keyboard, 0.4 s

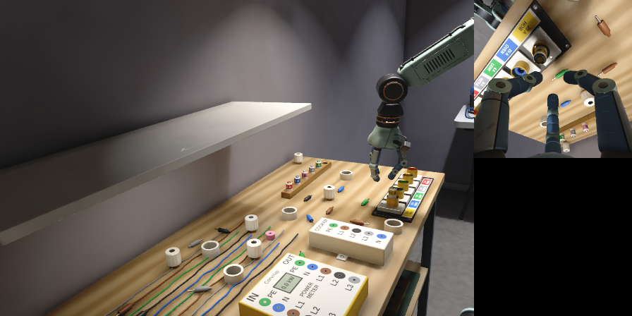R 391 402 995, -5 100 6, -94 -7 32, 35, tips 0 -25 147, 23 13 147, -22 12 146. Base. Camera 514, -3 30 95, 100 9 0

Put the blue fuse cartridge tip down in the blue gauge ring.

> a66 f3 w62 k1 e4 l3
